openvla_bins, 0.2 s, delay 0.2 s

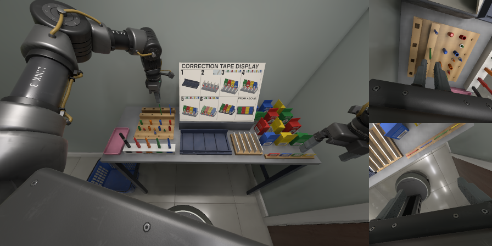R 478 103 422, 0 65 76, 96 21 -18, 110. L -147 -135 690, 0 65 76, -1 76 -65, 16. Camera 597, 0 -65 -76

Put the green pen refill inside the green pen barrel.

128 128 128 128 128 128 255 128 129 130 128 128 128 37
